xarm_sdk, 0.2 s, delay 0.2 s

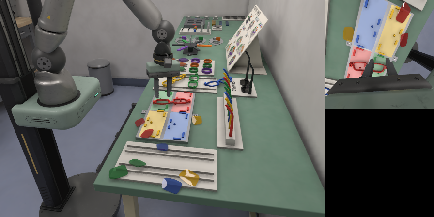R 460 15 85, -2 -7 -100, -90 -43 5, 34. Camera 622 -803 522, -17 84 -51, 98 18 -3
arm.set_servo_cartesian([459.9, 15.1, 84.7, 177.0, -3.0, -64.4])
arm.set_gripper_position(260)

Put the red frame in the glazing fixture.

arm.set_servo_cartesian([479.9, 73.0, 62.1, 177.4, -4.0, -73.3])
